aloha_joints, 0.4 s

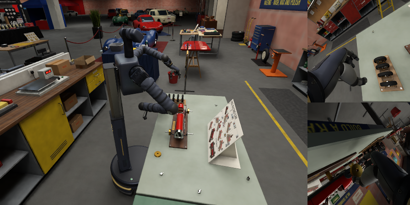R joints 42 20 -129 119 -43 -114 -1, 319 -96 74, 88 -48 -1, 42 77 -48, 25, tips 16 20 124, 15 75 125, 6 45 63, -10 43 56, -22 42 51. L joints 99 51 -103 120 59 -62 64, 519 149 258, 0 0 -100, -97 26 0, 42, tips 15 -7 124, 15 -86 126, 6 -43 74, -10 -40 66, -21 -39 59. Torso joints 814. Base. Camera -188 -1312 892, 27 83 -49, 95 -32 -3
[1.732, 0.891, -1.802, 2.097, 1.026, -1.082, 1.121, 0.44, 0.015, -0.007, 0.124, 0.015, -0.086, 0.126, 0.006, -0.043, 0.074, -0.010, -0.040, 0.066, -0.021, -0.039, 0.059, 0.741, 0.354, -2.256, 2.078, -0.750, -1.989, -0.019, 0.26, 0.016, 0.020, 0.124, 0.015, 0.075, 0.125, 0.006, 0.045, 0.063, -0.010, 0.043, 0.056, -0.022, 0.042, 0.051, 0.814, 0.000, 0.000, 0.000]

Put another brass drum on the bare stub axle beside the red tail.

[1.731, 0.890, -1.802, 2.097, 1.025, -1.083, 1.123, 0.44, 0.015, -0.007, 0.124, 0.015, -0.086, 0.126, 0.006, -0.044, 0.073, -0.010, -0.040, 0.066, -0.021, -0.039, 0.059, 0.735, 0.365, -2.254, 2.078, -0.756, -1.986, -0.032, 0.11, 0.016, 0.035, 0.121, 0.017, 0.060, 0.123, 0.006, 0.045, 0.062, -0.010, 0.044, 0.055, -0.021, 0.042, 0.052, 0.814, 0.000, 0.000, 0.000]
